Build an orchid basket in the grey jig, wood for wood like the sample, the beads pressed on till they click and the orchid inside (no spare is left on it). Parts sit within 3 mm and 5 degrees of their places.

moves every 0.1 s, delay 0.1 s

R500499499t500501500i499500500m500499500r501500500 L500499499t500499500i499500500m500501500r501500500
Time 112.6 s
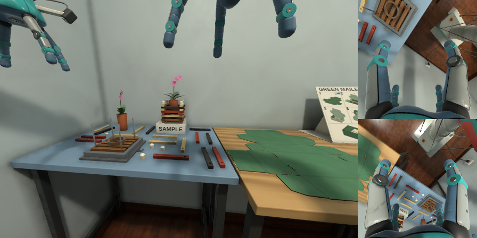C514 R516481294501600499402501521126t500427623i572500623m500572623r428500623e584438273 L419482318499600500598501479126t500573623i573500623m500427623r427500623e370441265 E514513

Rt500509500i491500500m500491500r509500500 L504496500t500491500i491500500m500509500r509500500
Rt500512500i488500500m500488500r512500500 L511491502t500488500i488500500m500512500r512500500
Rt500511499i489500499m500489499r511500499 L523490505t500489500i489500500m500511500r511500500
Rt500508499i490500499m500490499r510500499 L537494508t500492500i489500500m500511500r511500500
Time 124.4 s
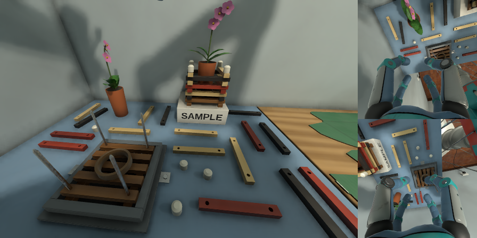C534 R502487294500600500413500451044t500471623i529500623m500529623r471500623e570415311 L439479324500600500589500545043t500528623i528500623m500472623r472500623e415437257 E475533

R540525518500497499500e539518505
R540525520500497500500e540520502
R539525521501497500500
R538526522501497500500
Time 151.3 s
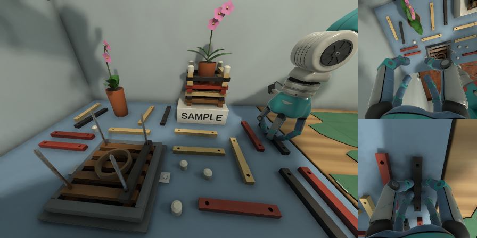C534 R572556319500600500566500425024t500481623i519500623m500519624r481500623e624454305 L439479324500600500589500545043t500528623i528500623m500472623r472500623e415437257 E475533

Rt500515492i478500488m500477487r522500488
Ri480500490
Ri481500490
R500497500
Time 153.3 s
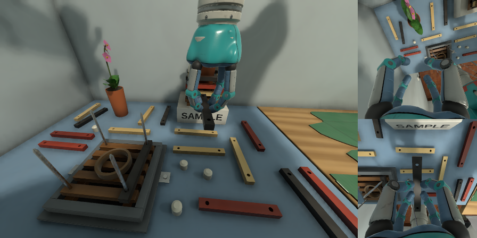C534 R513525304500600500566500425020t500483622i517500622m500517623r483500622e579442325 L439479324500600500589500545043t500528623i528500623m500472623r472500623e415437257 E475533

R451488487
R450488487e450497496
R451489487e452497492
R451491486e454500490
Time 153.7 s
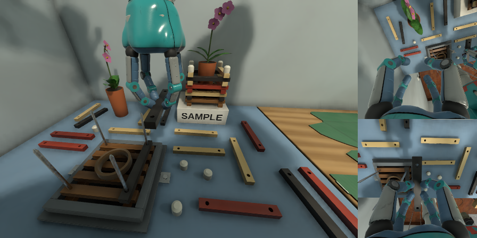C534 R491520298500600500566500425020t500483622i517500622m500517623r483500622e557442325 L439479324500600500589500545043t500528623i528500623m500472623r472500623e415437257 E475533

R451493487e454503487
R451495487e455505485
R452497487e457508483
R457499489e463509483
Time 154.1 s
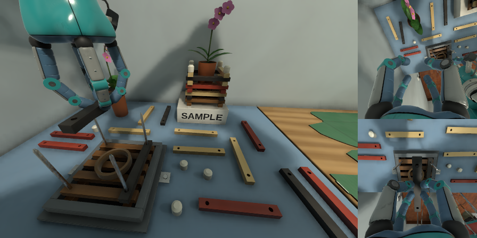C534 R469518292500600500566500425020t500483622i517500622m500517623r483500622e536442318 L439479324500600500589500545043t500528623i528500623m500472623r472500623e415437257 E475533

R469503492e474509487
R481504495e483507491
R492503497e492505496
Re498501499
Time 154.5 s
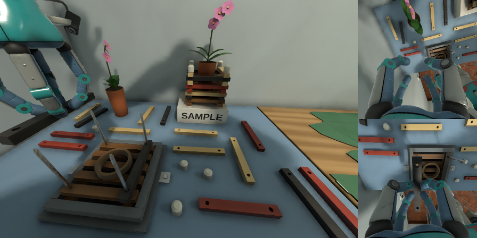C534 R457519289500600500566500425020t500483622i517500622m500517623r483500622e523446312 L439479324500600500589500545043t500528623i528500623m500472623r472500623e415437257 E475533

hold
hold
Ri481499490m499479488r521499489
R500501499i481499490m499479488r521499489
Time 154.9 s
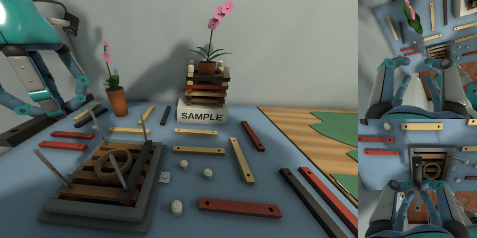C534 R457520289500600500566500425020t500483622i517500622m500517623r483500622e523446312 L439479324500600500589500545043t500528623i528500623m500472623r472500623e415437257 E475533

R501503500i481499490m499478488r520499489
R501504500i481499490m499478488r520499489
R501504500500501500500i481499490m499478488r520499489
R501505499i482499490m499479487r521499488
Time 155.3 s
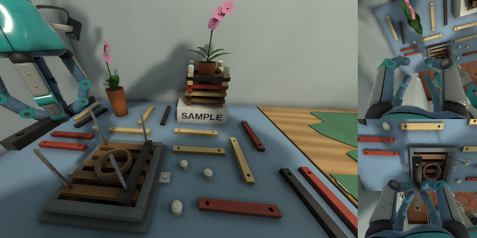C534 R457522289500600500566500425020t500483622i517500622m500517623r483500622e523447312 L439479324500600500589500545043t500528623i528500623m500472623r472500623e415437257 E475533

R501504499i482498490m499478487r521499488
R500504499i482498490m499478487r520498488
R500504499i482498490m499478487r520498488
R500504499i482498491m499478488r520498489
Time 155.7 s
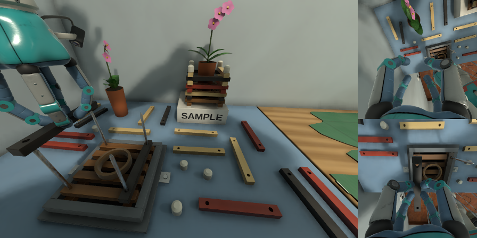C534 R457524289500600500565500424020t500483622i517500622m500517623r483500622e522449312 L439479324500600500589500545043t500528623i528500623m500472623r472500623e415437257 E475533

R501504499i482498491m499478488r520498489
R501504499i482498490m499478487r520498488
Ri482498490m498478487r520498489
Ri482498490m498478487r520498489
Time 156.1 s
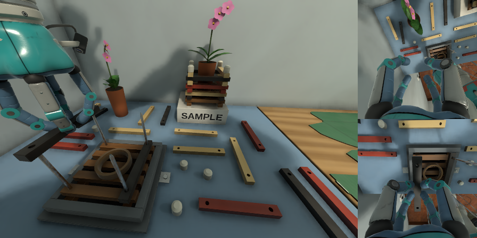C534 R457526289500600500565500424020t500483622i517500622m500517623r483500622e522450312 L439479324500600500589500545043t500528623i528500623m500472623r472500623e415437257 E475533

Ri482498490m498478487r520498489
Ri482498490m498478487r520498489
Ri482498490m498478487r520498489
R500500500i482498490m498478487r520498489
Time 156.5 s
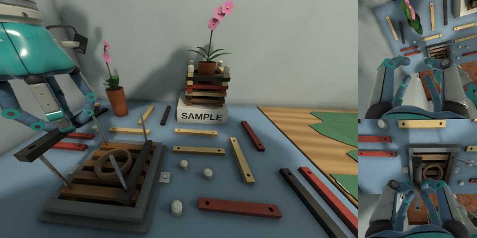C534 R457526289500600500565500424020t500483622i517500622m500517623r483500622e522450312 L439479324500600500589500545043t500528623i528500623m500472623r472500623e415437257 E475533

R500503500i482498490m498478487r520498489
R500512499i482498490m498478487r520498489
R500521499i482498490m498478487r520498489
R501526499i482498490m498478487r520498489e495513499
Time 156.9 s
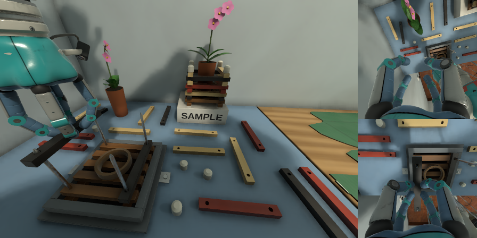C534 R457531289500600500566500424020t500483622i517500622m500517623r483500622e522452312 L439479324500600500589500545043t500528623i528500623m500472623r472500623e415437257 E475533

R501526500i482498491m498478487r520498489
R500525500i482498491m498478487r520498489
R500524499i482498491m498478487r520498489
R500516499i482498490m498478487r520498489
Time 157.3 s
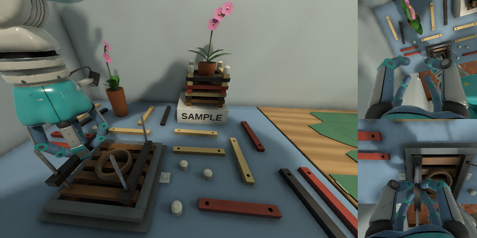C534 R457543289500600500566500424020t500483622i517500622m500517623r483500622e520459312 L439479324500600500589500545043t500528623i528500623m500472623r472500623e415437257 E475533

R500507499i482498490m498478487r520498489
R501502500i482498490m498478487r520498489
Ri482498491m498478487r520498489
Ri482498491m498478487r520498489
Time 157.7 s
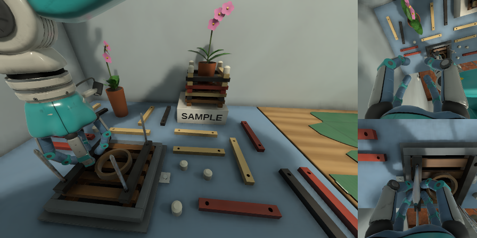C534 R457547289500600500565500424020t500483622i517500622m500517623r483500622e519462312 L439479324500600500589500545043t500528623i528500623m500472623r472500623e415437257 E475533

Ri482498491m498478487r520498489
Rt500510495i486498493m498483491r516498492
R500500499t500504499i495499498m499494498r506499498
Rt500499500i501500500m500501500r499500500
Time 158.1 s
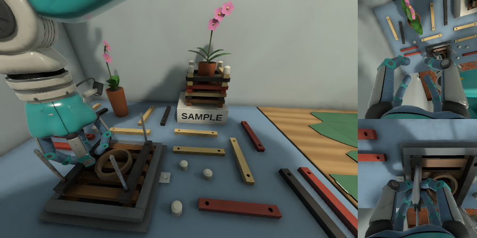C534 R457547289500600500566500424020t500483622i517500622m500517623r483500622e519462312 L439479324500600500589500545043t500528623i528500623m500472623r472500623e415437257 E475533

Rt500498500i502500500m500502500r498500500
Rt500497500i503500500m500503500r497500500
R501499499t500496500i504500500m500503500r496500500
Rt500495500i505500500m500506500r494500500
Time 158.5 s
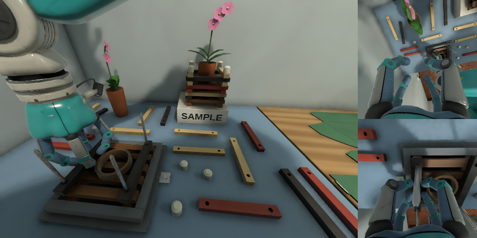C534 R457547289500600500565500424027t500479623i520500623m500520623r480500623e519463312 L439479324500600500589500545043t500528623i528500623m500472623r472500623e415437257 E475533

hold
Rm500503500r497500500
hold
hold
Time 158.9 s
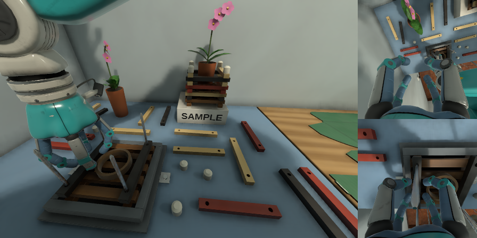C534 R457547289500600500566500424036t500475623i524500623m500525623r475500623e519463312 L439479324500600500589500545043t500528623i528500623m500472623r472500623e415437257 E475533

R500490499t500495500i505500500m500505500r495500500
R500480499t500489500i512500500m500513500r489500500
R500470499
R501465500500501500500m500507500e504477500
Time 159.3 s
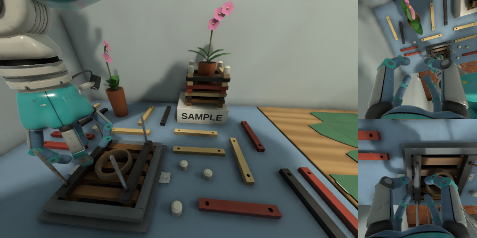C534 R457542289500600500565500424050t500468623i531500623m500532623r468500623e520460312 L439479324500600500589500545043t500528623i528500623m500472623r472500623e415437257 E475533

R504460502500507500500
R507458505500515500500
R512462511499524500500
R516469518499531500500e520476506
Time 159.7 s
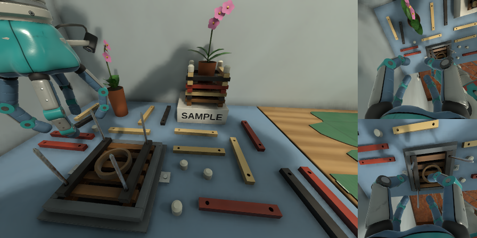C534 R459524291500600500552500415058t500464623i536500623m500536623r464500623e524449313 L439479324500600500589500545043t500528623i528500623m500472623r472500623e415437257 E475533

R517476522500535500500
R516481524500536500500
R514487525500536500500
R513491526500535500500
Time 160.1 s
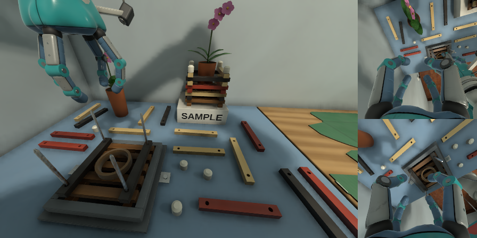C534 R466515302499600500502500400058t500464623i536500623m500536623r464500623e533441316 L439479324500600500589500545043t500528623i528500623m500472623r472500623e415437257 E475533

R512495526499535500500e513495504
R510499526499535500500e510495502
R508502526500535500500
R507504525500535500500
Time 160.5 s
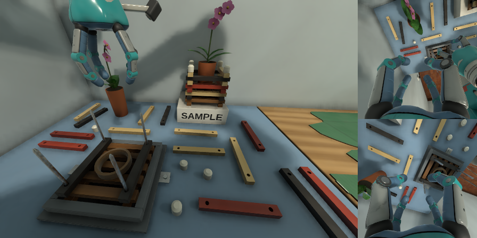C534 R470514314500600500450500414058t500464623i536500623m500536623r464500623e539438318 L439479324500600500589500545043t500528623i528500623m500472623r472500623e415437257 E475533

R506507525500535500500
R505510524500535500500e500504502
R504512523500536500500e498504501
R502513522500535500500e496507501
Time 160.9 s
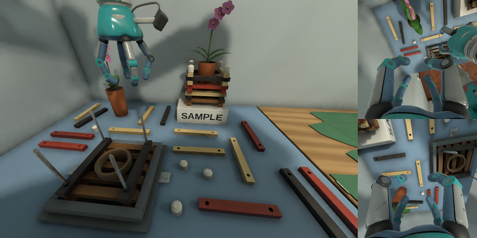C534 R473518325500600500412500453058t500464623i536500623m500536623r464500623e541440320 L439479324500600500589500545043t500528623i528500623m500472623r472500623e415437257 E475533

R502516522500535500500e496511502
R501517521500535500500e495511501
R500519520500535500500e493514501
R499521520500535500500e491516500
